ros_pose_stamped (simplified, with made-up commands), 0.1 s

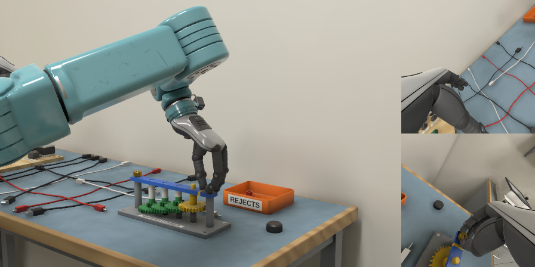R 532 -241 96, 0 0 -100, -17 -98 0, 6, tips 11 37 123, 24 60 126, 6 57 125. L 459 292 205, 0 0 -100, -100 0 0, 96, tips 15 12 123, 21 -106 124, 4 -106 125. Base. Camera -269 -860 375, 77 61 -17, 62 -78 -1
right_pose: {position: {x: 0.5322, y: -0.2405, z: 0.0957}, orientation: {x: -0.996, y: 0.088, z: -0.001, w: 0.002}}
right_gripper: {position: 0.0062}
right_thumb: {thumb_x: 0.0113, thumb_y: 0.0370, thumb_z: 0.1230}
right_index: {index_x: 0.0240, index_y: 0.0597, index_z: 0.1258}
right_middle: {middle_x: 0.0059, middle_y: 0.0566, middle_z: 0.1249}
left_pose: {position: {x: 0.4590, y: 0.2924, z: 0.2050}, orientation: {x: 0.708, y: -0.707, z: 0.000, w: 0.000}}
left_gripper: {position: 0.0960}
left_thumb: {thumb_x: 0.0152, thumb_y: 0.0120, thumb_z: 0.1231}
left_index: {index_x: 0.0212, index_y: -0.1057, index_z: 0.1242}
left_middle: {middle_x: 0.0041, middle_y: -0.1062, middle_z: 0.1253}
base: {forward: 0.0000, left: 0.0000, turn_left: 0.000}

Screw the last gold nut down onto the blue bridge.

right_pose: {position: {x: 0.5338, y: -0.2406, z: 0.0968}, orientation: {x: -0.997, y: 0.083, z: -0.005, w: 0.005}}
right_gripper: {position: 0.0000}
right_thumb: {thumb_x: 0.0103, thumb_y: 0.0370, thumb_z: 0.1230}
right_index: {index_x: 0.0250, index_y: 0.0597, index_z: 0.1258}
right_middle: {middle_x: 0.0049, middle_y: 0.0586, middle_z: 0.1259}
left_pose: {position: {x: 0.4595, y: 0.2925, z: 0.2047}, orientation: {x: 0.708, y: -0.707, z: 0.000, w: 0.000}}
base: {forward: 0.0002, left: 0.0000, turn_left: 0.001}
